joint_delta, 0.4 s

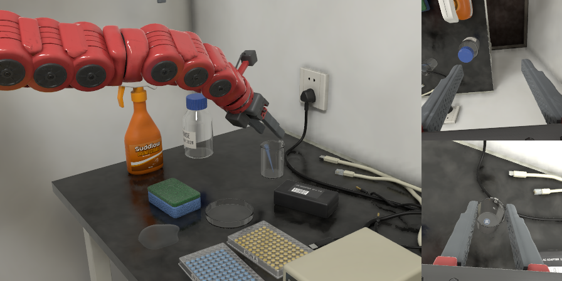R joints 59 17 -26 5 -1 -15 139, 803 -265 106, 70 20 -68, 29 -96 1, 38. L joints -5 37 -6 1 4 -37 18, 700 17 362, 0 0 -100, 0 100 0, 80. Torso joints 763. Camera 158 -1050 501, 50 78 -38, 83 -55 -4

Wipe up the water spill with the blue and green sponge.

R619483435527413390243537 L489501507499495501495500 T499
